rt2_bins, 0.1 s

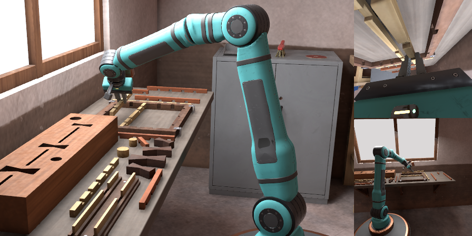R 622 -494 74, -6 -64 -76, 100 -9 0, 14. Camera 369 1407 546, 2 -96 -28, -100 -2 1

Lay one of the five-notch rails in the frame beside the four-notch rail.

0 130 131 124 128 128 125 255
